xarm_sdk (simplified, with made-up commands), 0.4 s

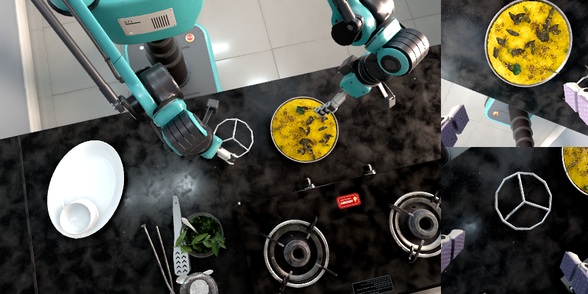R 577 120 1021, -6 19 -98, 74 67 9, 116. L 518 444 1056, -9 -19 -98, 68 -73 8, 116. Camera 738 112 1863, -18 3 -98, 22 98 -1
right.set_servo_cartesian([576.8, 120.3, 1021.2, 175.0, -10.5, 133.2])
right.set_gripper_position(850)
left.set_servo_cartesian([517.5, 443.7, 1055.7, 175.4, 11.0, 42.0])
left.set_gripper_position(850)

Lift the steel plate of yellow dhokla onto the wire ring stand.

right.set_servo_cartesian([566.2, 189.6, 994.9, 175.7, -15.7, 113.3])
left.set_servo_cartesian([538.0, 473.8, 1014.9, 176.0, 15.6, 59.8])
